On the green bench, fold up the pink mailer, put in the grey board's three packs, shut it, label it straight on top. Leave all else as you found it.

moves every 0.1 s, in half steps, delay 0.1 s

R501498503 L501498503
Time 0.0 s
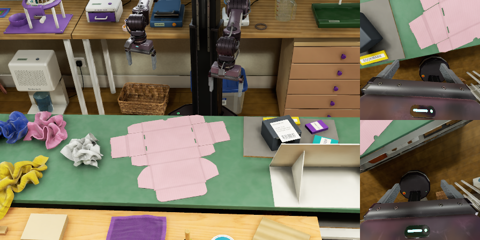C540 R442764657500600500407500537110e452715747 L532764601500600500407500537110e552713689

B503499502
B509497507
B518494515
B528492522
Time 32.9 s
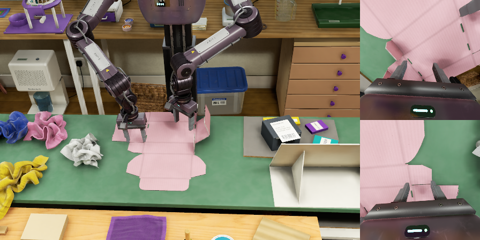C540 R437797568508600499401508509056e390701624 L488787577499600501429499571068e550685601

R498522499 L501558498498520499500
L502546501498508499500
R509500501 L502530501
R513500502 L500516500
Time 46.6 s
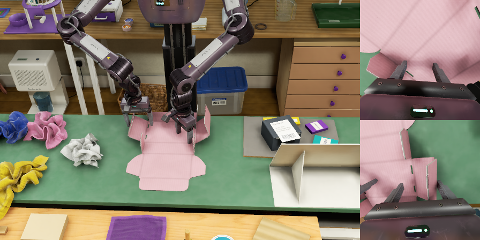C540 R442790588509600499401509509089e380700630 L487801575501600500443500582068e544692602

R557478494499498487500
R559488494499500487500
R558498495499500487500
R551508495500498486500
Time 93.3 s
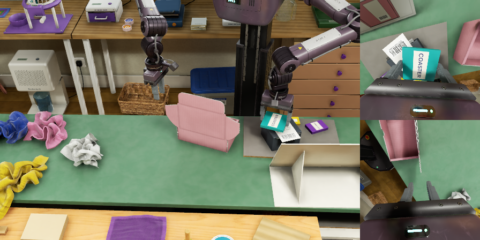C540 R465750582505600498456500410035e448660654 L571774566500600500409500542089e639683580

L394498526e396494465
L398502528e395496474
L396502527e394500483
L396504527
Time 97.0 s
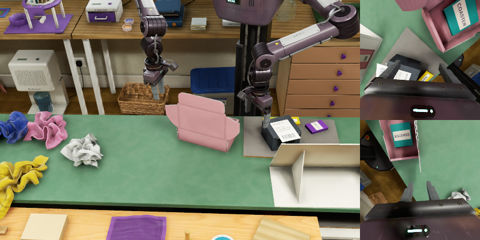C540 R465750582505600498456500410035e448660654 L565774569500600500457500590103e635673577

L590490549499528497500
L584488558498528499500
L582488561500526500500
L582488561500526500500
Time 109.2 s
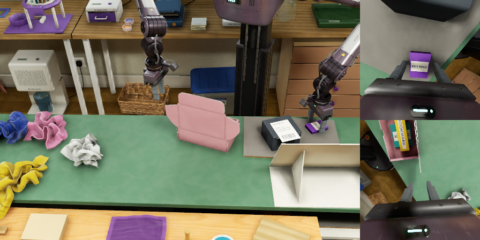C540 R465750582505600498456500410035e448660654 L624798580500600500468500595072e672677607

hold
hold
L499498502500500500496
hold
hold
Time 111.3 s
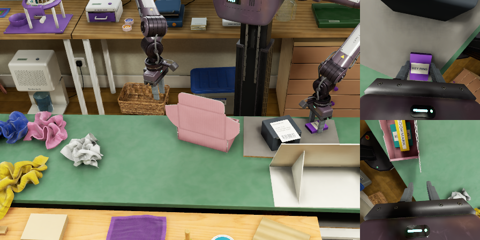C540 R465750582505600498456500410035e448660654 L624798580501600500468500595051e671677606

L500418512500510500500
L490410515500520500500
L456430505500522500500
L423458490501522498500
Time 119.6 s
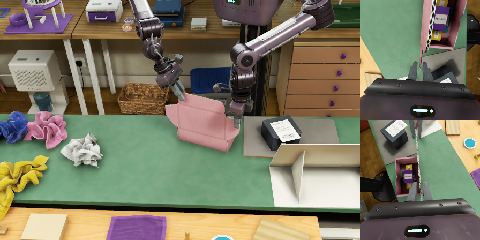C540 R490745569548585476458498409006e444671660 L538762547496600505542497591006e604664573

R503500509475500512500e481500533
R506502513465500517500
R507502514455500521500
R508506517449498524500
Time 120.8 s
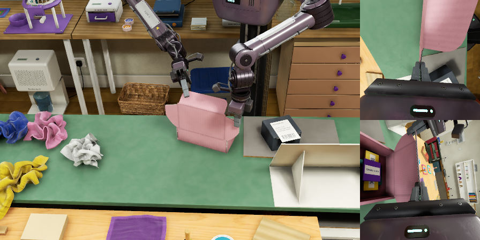C540 R492749576515533407483408465002e436691689 L538761547497600503542498591002e603664574

hold
R504498498511498495500
R504492498525498488500
R503490495539498480500
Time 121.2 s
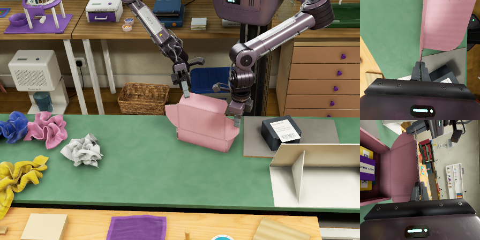C540 R493750576514531406484407467002e436691689 L538762547497600504542498591002e603664573

R502488494547498476500
R500488493548498479500
R499490494542500480500
R499494497525500488500
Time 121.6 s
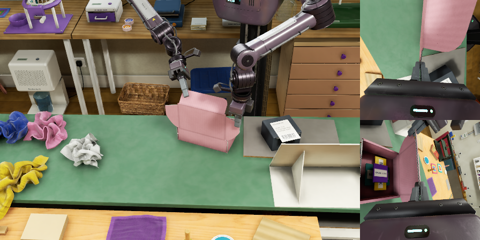C540 R492747574522557421471427439002e434681688 L538762547496600504542498591002e604664573

hold
hold
R503498502509500497522e504490479
R501496498518500490500
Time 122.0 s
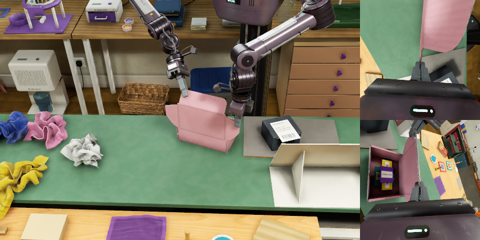C540 R492747574525565428467435431002e435679685 L538761547496600504542498591002e604664573

R501496496517500492500 L502500501500500500500
R502498497513498494500
R500496500511498495500
R491494503508500496500 L502498504
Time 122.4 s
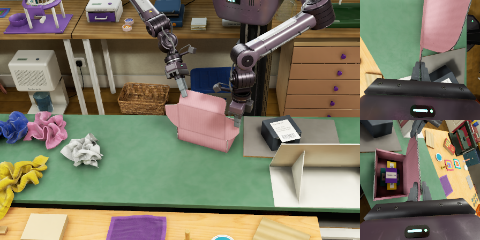C540 R492746573529572436464446423018e435676681 L538762547496600504542498591002e604664573

R476492511511500495500
R463492516518502495500
R450496517529506503500
R446500517540510512500
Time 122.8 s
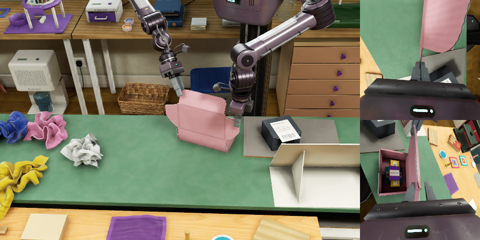C540 R486745575532576444462456419024e435674682 L538761547496600504542498591002e604664573

R460506510542510516500e525462426
R476514503541506518500
R482518502541504518500
R483516503539504516500
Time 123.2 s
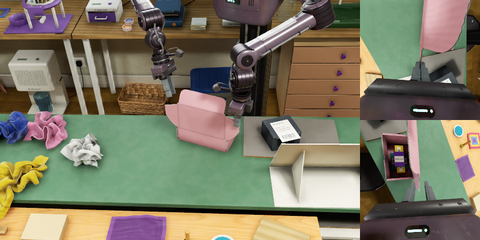C540 R476747577519594472460481410024e441666664 L538762547496600504542498591002e604664573

R483514503538504518500
R486512503534504518500e568478411
R492508502521504512500e550478442
hold
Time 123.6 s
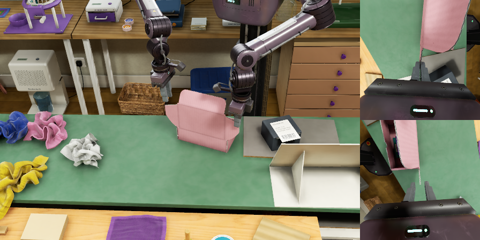C540 R473751577508600496459499409024e451662650 L538762547496600504542498591002e604664573

R499498504502500501500
hold
hold
R501500503
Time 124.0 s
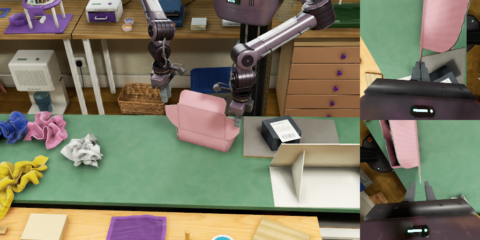C540 R472751577506600499458502409024e453661648 L538761547496600504542498591002e604664573

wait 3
R501500503
hold
hold
R501498503
hold
R501510503
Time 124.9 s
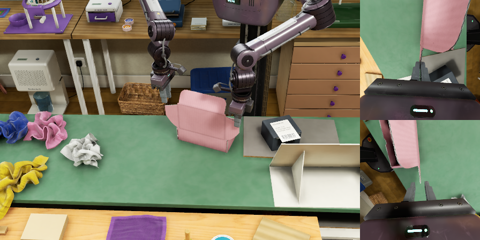C540 R472751577506600499458502409024e453661648 L538762547496600504542498591002e604664573

R501530503
R498542503
R498544503
R499532502
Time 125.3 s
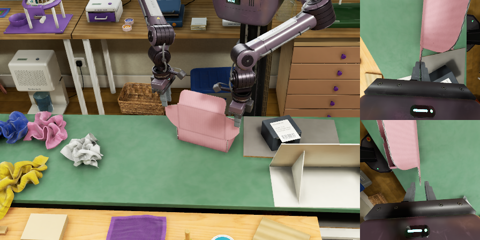C540 R472758577506600499458502409024e454665647 L538762547496600504542498591002e604664573

hold
R501500503
R502498504
hold
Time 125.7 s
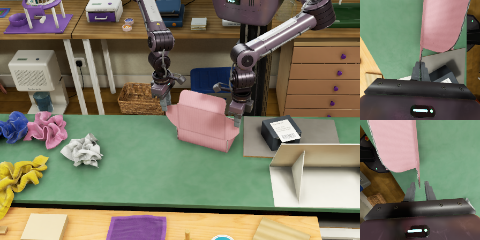C540 R472761577506600499458502409024e454666647 L538762547496600504542498591002e604664573

R501498503500502500476 L500498500
R501500503 L498498499
R502500504500502500500 L497498501500498500500
R502500504500506500500 L499498504500494500500
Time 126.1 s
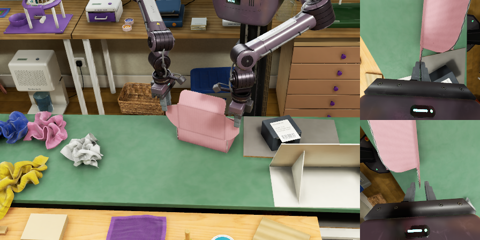C540 R472761577506600499457502410024e454666647 L537761547496600504542498591002e603664573

R503498507500512500500 L502498508498490499500
R504498512497518501500 L505498511497484501500
R509498515497530501500 L508500517497470501500
R513498520497544501500e490506512 L509500523497454501500
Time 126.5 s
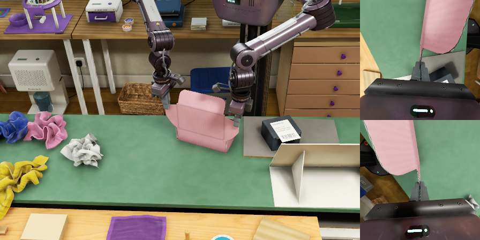C540 R472762578505600498449501414002e452667648 L537761548495600503535499594002e605664573

R519498522497560501500e488508514 L506498528500438500500
R525498521500574500500e492516509 L502498533500426500500e506512499
R528498519501580498500e499514502 L497498534500420500500e501510498
R532500516501582498500e504500493 L492498533501418498500e491514499
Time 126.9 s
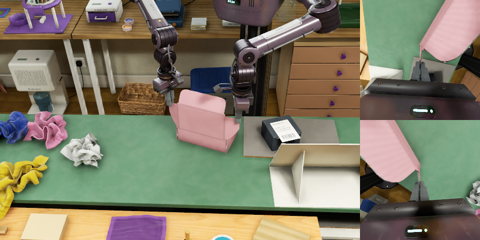C540 R476762582503600495417499444002e449669652 L538761553494600499490500600002e610667573

R533500512500582500500e510498488 L486500532503418499500e481504500
R533498505500582500500e515496481 L482500531502418501500e478500500
R533498500498578499500e515502481 L480498527500422500500e477508499
R531500501496570499500e513512484 L480500523499430502500e477516502
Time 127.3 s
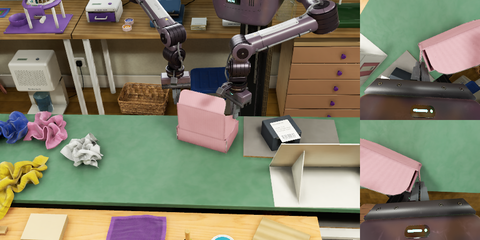C540 R483762584499600495400500503002e451668650 L535761560496600496434500575002e607668573

R526502500493558500500e508516491 L484502521495442504500e487514498
R522504503489546502500e502514497 L488502521493454507500
R518508509487534506500 L496508521486468510500
R517514518481518511500 L505514522479484510500
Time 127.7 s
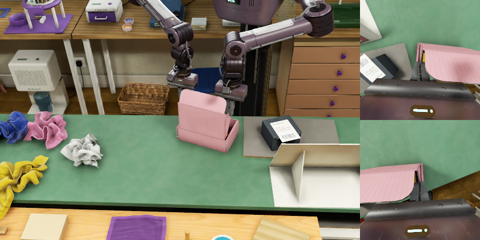C540 R488762584497599489411502546002e451671649 L532762564495599491408499538002e605671573

R513520523476508515500e491526513 L510520525472492510500
R513526528472504517500e490528515 L513526528468496512500e517536499
R510532528468502520500 L513532528464500515500e523564505
R510536528466500519500e495544516 L514534526462502514500e522576510
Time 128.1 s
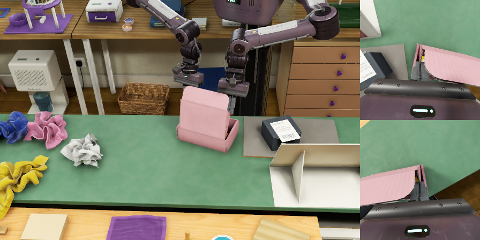C540 R491765588486594468415505552002e447675654 L533765569485594469405495532002e611675573

R511538524466498519500e493566524 L513538523462504514500e523576515
R510540521466496519500e494564527 L510540521462504514500e526564519
R508540520469496518500e498534513 L508538520466504511500e515530510
R508536517476498515500e512498482 L506532516472502510500e481492497
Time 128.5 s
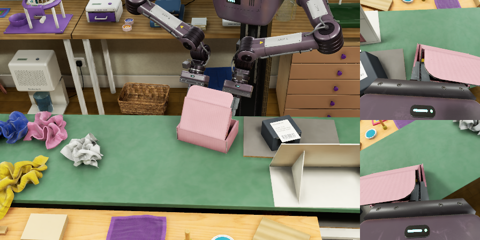C540 R494772593473576441413507549002e445686660 L535772573473577442407493536002e617690576

R504530512482498512500e526480453 L505526511477502506500e453474491
R502524508488496511500e532480452 L506522506483504503500e448476495
R500518507493496507500e529488464 L505516503488504500500
R499512504e513496484
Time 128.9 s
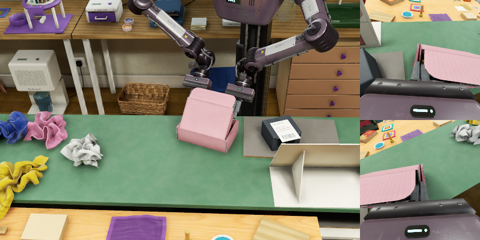C540 R494777595466560428412505546002e451681650 L537778576466561428408495538002e608686574

R499508502503500499500 L502506501501500498500
L502504501
hold
R499506502
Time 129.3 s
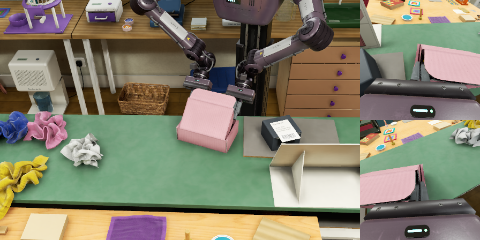C540 R494778596465558426411505546002e453681647 L537778576466558426408496539002e605685574

hold
L502504501502502497540
L502504501501504496540
L503504499502504494540
L503502499502504494540
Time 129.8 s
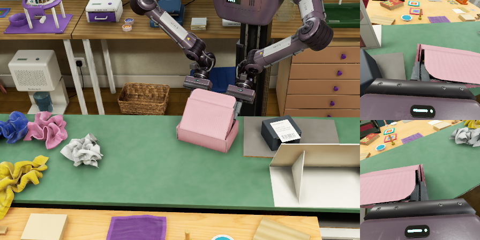C540 R494778596465558426411505546002e454681647 L537779576466558426408497540002e604684574

L506496506501504496540
L513482520499502497534
L527472520506502499500
L550472500519504503500e548420493
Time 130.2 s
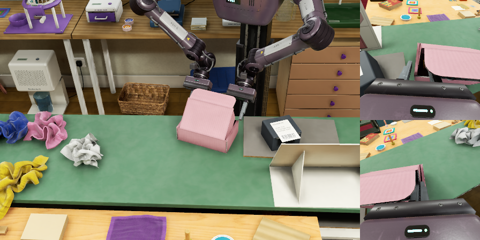C540 R494778596465558426411505546002e453681647 L538777577466559427409499542046e606684574

L555478481530504505500e578404498
L538482475530504505500e618452513
L522484474527506506500e623486524
L518484473524506507500e604492530
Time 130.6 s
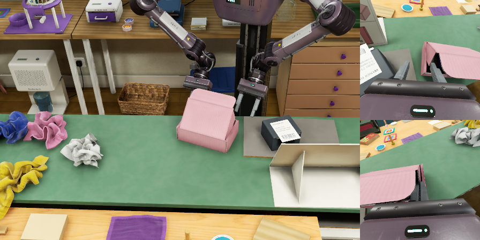C540 R494778596465558426411505546002e453681647 L548772575462571440411489544055e624670574

L499484468533510505500e581494529
R498506503 L479484460544514505500e556498525
L470482459549516506500e527504510
L466484461550516504500e498508499
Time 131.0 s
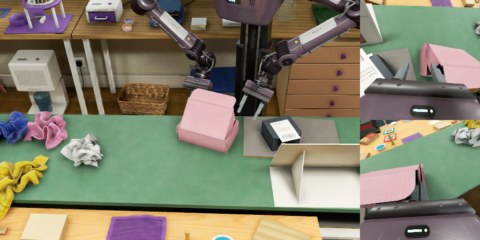C540 R494778595465558426411505546002e453681647 L547768566454583468416470545055e644669582

L455494473550516504500e466514482
L442510486550516504500e433518470
L432524498549516506500e410524465
L429534506544514505500e402534471
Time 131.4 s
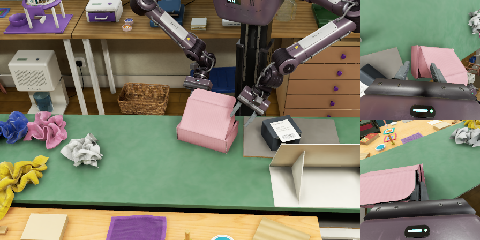C540 R494778595465558426411505546002e453681647 L537769560449586506422451540055e632673576

L445538511528510504500e419536480
L468538512511504502500e452532493
L487528508e477518499
L494514506
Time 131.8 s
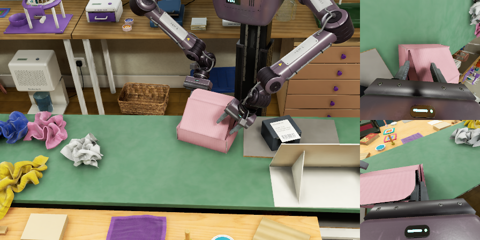C540 R494778595465558426411505546002e453681647 L526777562448582525426443535055e620679574

L498510503500500500500
L501510503
L501510503
L502512504
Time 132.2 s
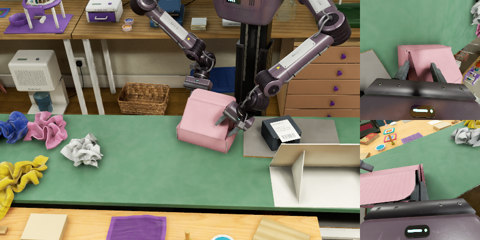C540 R494778595465558426411505546002e454681647 L526779562448581525426442535056e620680574

L502514504
L502516504
hold
hold
